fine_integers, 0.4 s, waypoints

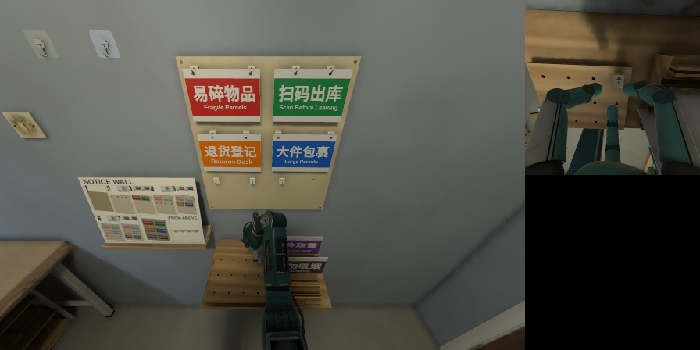R 38 527 72, -1 6 -100, 85 -53 -4, 37, tips 0 -27 152, 23 14 152, -23 13 152. Base. Head 86 33. Camera 36 89 734, 6 84 -54, 100 -7 0
3841,52695,7172,-27005,-14907,-313,3686,0,-2667,15196,2343,1353,15218,-2293,1324,15188,0,0,0,15010,5761

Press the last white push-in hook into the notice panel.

5094,52906,4217,-27781,-14642,-8,3646,0,-2618,15202,2358,1346,15212,-2275,1325,15201,2,0,2,15004,5762
